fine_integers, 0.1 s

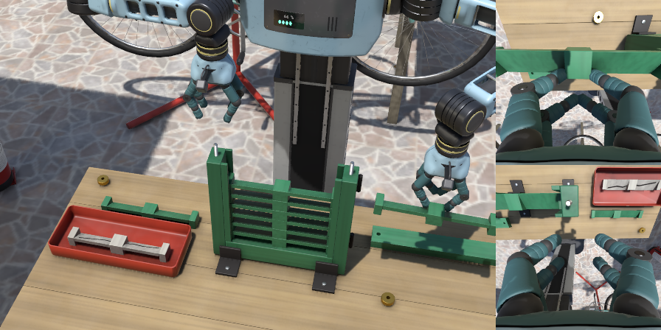R 372 -146 1133, 2 0 -100, 0 -100 0, 42, tips 18 -29 131, 19 29 131, -19 29 131, -19 -29 131. L 398 316 1000, 1 -1 -100, -2 -100 1, 25, tips 18 20 130, 19 -21 131, -19 -5 126, -19 5 126. Base. Camera 1379 158 1987, -70 -17 -69, -22 98 -2
37176,-14611,113282,31366,35,380,4203,1815,-2911,13144,1857,2911,13121,-1857,2914,13146,-1857,-2874,13108,39834,31597,99989,31352,-355,151,2532,1836,2023,12984,1857,-2129,13088,-1857,-528,12569,-1857,520,12569,0,0,0

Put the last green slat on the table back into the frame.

35447,-23157,112902,31334,-96,238,4177,1817,-2973,13132,1857,2916,13119,-1857,2904,13152,-1857,-2884,13102,39731,30901,108780,31361,-375,12,1059,1841,-253,12049,1857,1406,11290,-1857,1099,11508,-1857,-1105,11507,-2,4,2
